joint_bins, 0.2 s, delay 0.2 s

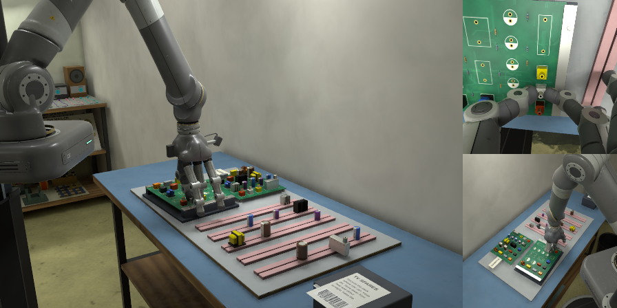R joints -58 35 -32 132 41 29 31, 396 189 863, 0 2 -100, 60 -80 -2, 6, tips 0 -15 174, 30 95 176, 0 15 176, -30 95 176. Torso joints 801. Base. Camera 580 -985 1301, -6 96 -27, 100 5 -3

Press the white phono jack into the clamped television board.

124 124 123 128 122 132 132 0 128 128 128 128 128 128 128 128 128 128 128 128 128 128 128 128
